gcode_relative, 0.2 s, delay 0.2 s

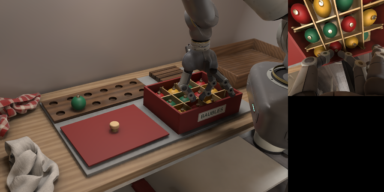R 284 -236 113, -8 -3 -100, -91 -41 8, 10, tips 0 -18 176, 30 112 167, 0 15 178, -30 113 166. Base. Camera 308 712 628, 15 -86 -49, -98 -19 3

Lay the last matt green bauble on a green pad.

G91 G1 X46.3 Y4.8 Z3.9 A-0.1 B-0.1 C-2.7 S11.9
M100 (index) 0.0 1.0 -0.6
M100 (ring) 0.0 1.3 -1.0
